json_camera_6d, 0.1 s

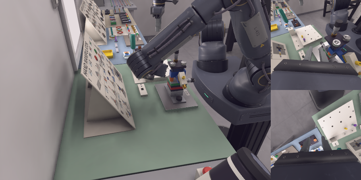R 130 -353 1128, 4 83 56, -27 55 -79, 38. L 90 -86 823, 33 -3 94, 91 27 -31, 24. Base. Camera 1323, -4 -83 -56
{"right": {"position": [0.130, -0.353, 1.128], "rotation": [0.961, 0.123, -0.246, -0.272, 0.550, -0.790], "gripper": 0.038}, "left": {"position": [0.090, -0.086, 0.823], "rotation": [0.240, -0.964, -0.119, 0.912, 0.265, -0.313], "gripper": 0.024}, "base": [0.000, 0.000, 0.000]}

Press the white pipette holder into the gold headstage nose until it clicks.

{"right": {"position": [0.130, -0.353, 1.128], "rotation": [0.961, 0.122, -0.246, -0.272, 0.549, -0.790], "gripper": 0.038}, "left": {"position": [0.075, -0.087, 0.882], "rotation": [0.204, -0.972, -0.114, 0.920, 0.230, -0.318], "gripper": 0.024}, "base": [0.000, 0.000, 0.000]}
